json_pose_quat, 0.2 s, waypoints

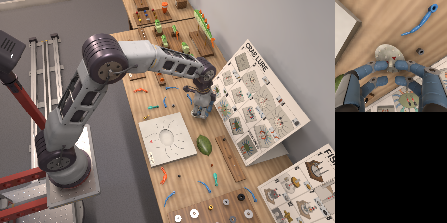R 929 44 17, 11 -11 -99, 71 71 0, 13, tips 18 -14 131, 18 15 131, -18 15 131, -18 -15 131. Camera 577 -514 929, 18 55 -82, 95 -30 1
{"arm": {"position": [0.929, 0.044, 0.017], "rotation": [0.071, 0.381, 0.921, -0.031], "gripper": 0.013, "thumb": [0.018, -0.014, 0.131], "index": [0.018, 0.015, 0.131], "middle": [-0.018, 0.015, 0.131], "ring": [-0.018, -0.015, 0.131]}}

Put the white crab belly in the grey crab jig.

{"arm": {"gripper": 0.005, "thumb": [0.018, -0.010, 0.131], "index": [0.018, 0.010, 0.131], "middle": [-0.018, 0.010, 0.131], "ring": [-0.018, -0.010, 0.131]}}
